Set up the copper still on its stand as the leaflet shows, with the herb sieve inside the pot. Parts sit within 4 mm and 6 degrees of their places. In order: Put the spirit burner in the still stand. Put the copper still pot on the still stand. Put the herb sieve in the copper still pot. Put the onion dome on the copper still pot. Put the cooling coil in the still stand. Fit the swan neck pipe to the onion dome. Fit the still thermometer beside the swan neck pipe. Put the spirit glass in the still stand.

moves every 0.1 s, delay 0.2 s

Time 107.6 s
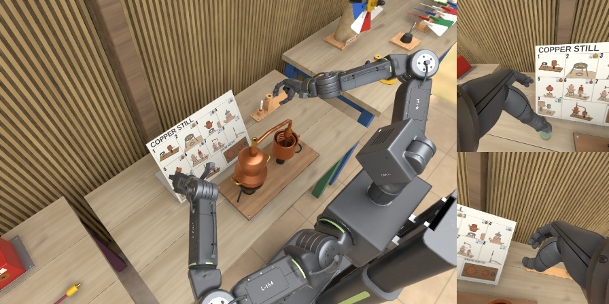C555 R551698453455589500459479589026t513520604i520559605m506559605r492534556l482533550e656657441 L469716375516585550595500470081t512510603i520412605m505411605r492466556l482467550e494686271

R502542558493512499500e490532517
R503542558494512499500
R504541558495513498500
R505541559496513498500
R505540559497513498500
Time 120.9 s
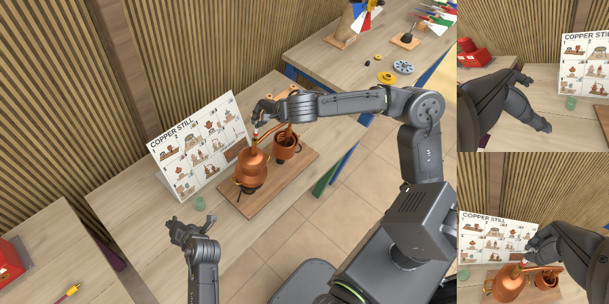C555 R524669395467594500479493598003t512530605i520544605m505549606r491536547l482535543e620634377 L471716335516585550595500470081t512510603i520412605m505411605r492466556l482467550e496686230

R502506500
R502506500
R502507500
R502507500
R502507500
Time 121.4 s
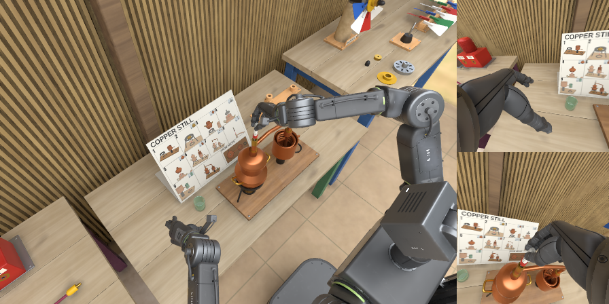C555 R524672395467594501479492598003t512530605i520544605m505549606r491536547l482535543e620634378 L471716335516585550595500470081t512510603i520412605m505411605r492466556l482467550e496686230

R502507500
R501506500e499500499
hold
hold
hold
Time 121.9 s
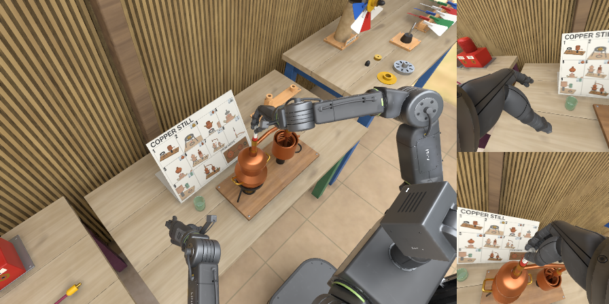C555 R524675396467594501479492598003t512530605i520544605m505549606r491536547l482535543e620635378 L471716335516585550595500470081t512510603i520412605m505411605r492466556l482467550e496686230

hold
Rt499507498m500493497
Rt500502500i500499500m500498500
Rt500499500i500501500m500501500
R502499500t500499500i500502500m500501500
R504495500t500498500i500503500m500502500
R506488500t500498500i500503500m500503500
R509478500t500494499i500509500m500506499r500500501l500500501
